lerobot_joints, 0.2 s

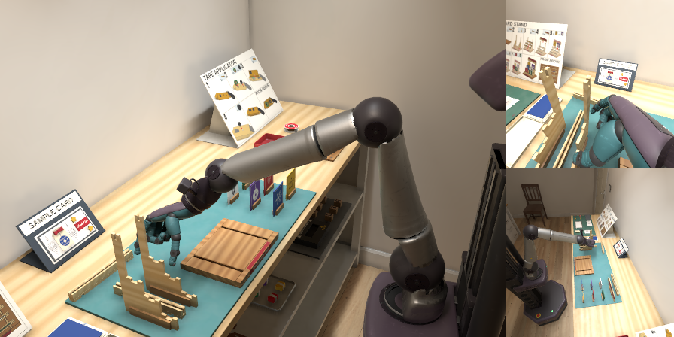R joints 0 20 3 95 41 25 -7, 630 124 113, 10 54 -83, 98 -18 0, 55, tips 15 -1 124, 15 94 126, 6 44 74, -10 40 66, -21 39 59. Torso joints 501. Base. Camera 160 902 796, 25 -84 -47, -96 -27 -2
{"j1.pos": -0.3, "j2.pos": 19.6, "j3.pos": 2.7, "j4.pos": 95.3, "j5.pos": 41.3, "j6.pos": 25.2, "j7.pos": -7.3, "grip.pos": 57, "thumb_x.pos": 15.0, "thumb_y.pos": -0.6, "thumb_z.pos": 124.2, "index_x.pos": 14.7, "index_y.pos": 94.2, "index_z.pos": 125.6, "middle_x.pos": 6.2, "middle_y.pos": 43.7, "middle_z.pos": 74.2, "ring_x.pos": -9.8, "ring_y.pos": 40.2, "ring_z.pos": 66.1, "little_x.pos": -21.2, "little_y.pos": 39.0, "little_z.pos": 59.5, "t1.pos": 500.8, "forward.pos": 0.0, "left.pos": 0.0, "turn_left.pos": 0.0}

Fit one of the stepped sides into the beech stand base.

{"j1.pos": -0.5, "j2.pos": 20.5, "j3.pos": 3.5, "j4.pos": 95.9, "j5.pos": 42.1, "j6.pos": 23.5, "j7.pos": -8.0, "grip.pos": 57, "thumb_x.pos": 15.5, "thumb_y.pos": -0.7, "thumb_z.pos": 124.6, "index_x.pos": 14.6, "index_y.pos": 94.3, "index_z.pos": 125.5, "middle_x.pos": 6.2, "middle_y.pos": 43.7, "middle_z.pos": 74.3, "ring_x.pos": -9.9, "ring_y.pos": 40.2, "ring_z.pos": 66.2, "little_x.pos": -20.6, "little_y.pos": 39.0, "little_z.pos": 59.0, "t1.pos": 500.8, "forward.pos": 0.0, "left.pos": 0.0, "turn_left.pos": 0.0}
